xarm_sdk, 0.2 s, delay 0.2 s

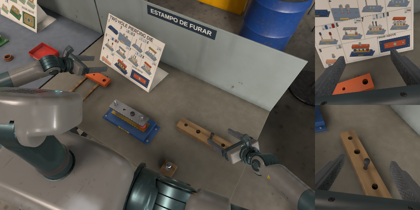R 485 -354 138, 55 56 -62, 72 -70 0, 99. L 647 330 206, 74 -34 -57, -42 -91 0, 100. Base. Camera -22 -252 1051, 52 20 -83, 34 -94 -1
right.set_servo_cartesian([484.7, -354.0, 137.7, -179.9, -51.6, 45.6])
right.set_gripper_position(658)
left.set_servo_cartesian([647.3, 330.4, 205.8, 179.7, -55.1, -24.5])
left.set_gripper_position(662)
base.move(0.0, 0.0, 0.0)

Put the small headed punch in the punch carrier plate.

right.set_servo_cartesian([486.8, -356.7, 129.1, -179.8, -51.2, 44.7])
left.set_servo_cartesian([647.2, 330.6, 205.9, 179.7, -55.2, -24.4])
base.move(0.1, 0.0, 0.0)
